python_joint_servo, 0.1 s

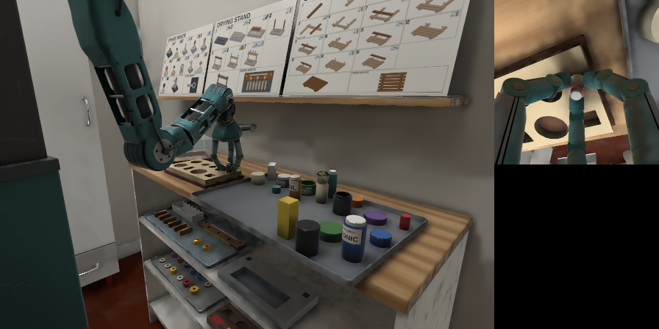R joints 0 8 114 18 -80 158, 483 36 48, 8 3 -100, -90 -43 -8, 17, tips 0 -16 151, 15 8 152, -16 9 152. Torso joints 714. Camera -217 -525 287, 79 55 -25, 57 -82 -1
arm.servo_j([0.000, 0.136, 1.984, 0.306, -1.401, 2.752])
arm.gripper.move(0.017)
arm.move_thumb(0.000, -0.016, 0.151)
arm.move_index(0.015, 0.008, 0.152)
arm.move_middle(-0.016, 0.009, 0.152)
torso.move(0.714)

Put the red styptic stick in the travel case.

arm.gripper.move(0.030)
arm.move_thumb(0.000, -0.026, 0.151)
arm.move_index(0.023, 0.013, 0.152)
arm.move_middle(-0.024, 0.014, 0.152)
